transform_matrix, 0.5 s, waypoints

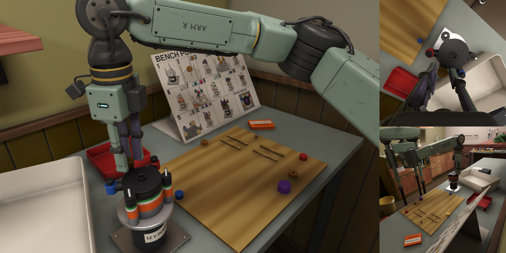R 615 321 963, 0 0 -100, -83 56 0, 29. Base. Camera 200 349 1237, 83 -31 -47, -36 -93 -2
matrix: -0.562 -0.827 -0.002 0.615 -0.827 0.562 -0.001 0.321 0.002 0.001 -1.000 0.963; gripper: 0.029
base: 0.000 0.000 0.000

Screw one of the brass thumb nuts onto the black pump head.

matrix: 0.558 -0.830 0.001 0.615 -0.830 -0.558 -0.001 0.321 0.001 0.000 -1.000 0.963
